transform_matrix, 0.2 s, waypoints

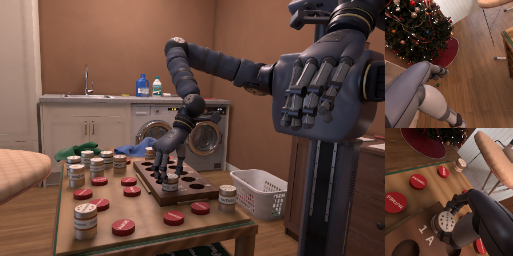R 507 -180 75, 0 0 -100, 99 14 0, 38, tips 16 19 124, 24 73 125, 6 72 125, -10 43 56, -22 42 51. L 545 225 292, 0 0 -100, -100 0 0, 96, tips 15 12 123, 21 -106 124, 4 -106 125, -13 -107 122, -28 -104 102. Base. Camera 956 428 334, -64 -75 -16, -76 65 4
right matrix: -0.140 0.990 0.003 0.507 0.990 0.140 0.003 -0.180 0.002 0.004 -1.000 0.075; gripper: 0.038; thumb: 0.016 0.019 0.124; index: 0.024 0.073 0.125; middle: 0.006 0.072 0.125; ring: -0.010 0.043 0.056; little: -0.022 0.042 0.051
left matrix: 0.001 -1.000 -0.001 0.545 -1.000 -0.001 0.000 0.225 0.000 0.001 -1.000 0.292; gripper: 0.096; thumb: 0.015 0.012 0.123; index: 0.021 -0.106 0.124; middle: 0.004 -0.106 0.125; ring: -0.013 -0.107 0.122; little: -0.028 -0.104 0.102
base: 0.000 0.000 0.000

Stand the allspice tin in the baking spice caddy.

right matrix: -0.139 0.990 0.002 0.507 0.990 0.139 0.002 -0.181 0.002 0.002 -1.000 0.074; gripper: 0.041; thumb: 0.016 0.017 0.124; index: 0.024 0.076 0.125; middle: 0.007 0.075 0.125; little: -0.021 0.042 0.051
left matrix: 0.001 -1.000 0.000 0.545 -1.000 -0.001 0.000 0.225 0.000 0.000 -1.000 0.292
